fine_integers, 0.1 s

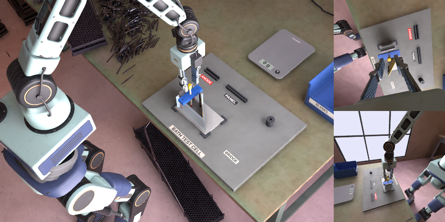R 439 -192 173, 1 2 -100, 99 -16 1, 36. Camera -216 -786 1290, 38 43 -82, 64 -76 -9
43920,-19154,17288,-23895,-20302,-330,3554

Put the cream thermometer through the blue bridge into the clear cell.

43916,-19152,20888,-23890,-20298,-324,3557
